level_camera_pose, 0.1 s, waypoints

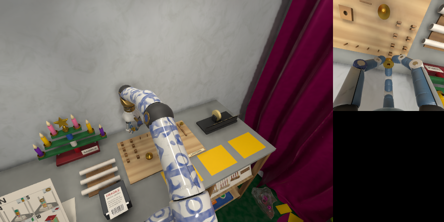R -191 692 657, 0 100 0, -99 0 -17, 19, tips 0 -17 147, 15 9 147, -16 9 146. Base. Camera 857, 0 65 76, 100 0 0
R452673414500600500401500483019t500500500i500500500m500500500 B500500500

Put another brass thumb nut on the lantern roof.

R449668413500600500405500468006t500509497i489493494m511494495
